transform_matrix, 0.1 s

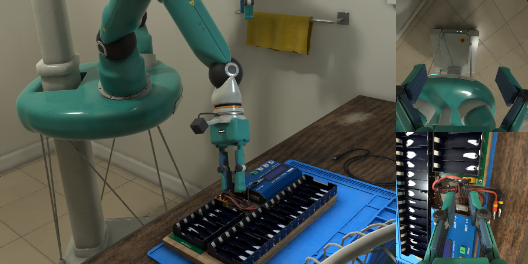R 332 -647 59, 0 -49 -87, -75 58 -32, 20. L 434 -63 290, 0 0 -100, 0 -100 0, 96. Camera 264 -1489 559, 0 91 -41, 100 -3 -6
right matrix: -0.663 -0.749 -0.001 0.332 -0.653 0.579 -0.488 -0.647 0.366 -0.323 -0.873 0.059; gripper: 0.020
left matrix: 1.000 -0.001 0.000 0.434 -0.001 -1.000 -0.003 -0.063 0.000 0.003 -1.000 0.290; gripper: 0.096

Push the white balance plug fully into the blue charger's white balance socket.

right matrix: -0.660 -0.751 -0.007 0.343 -0.651 0.577 -0.493 -0.657 0.374 -0.321 -0.870 0.054; gripper: 0.014
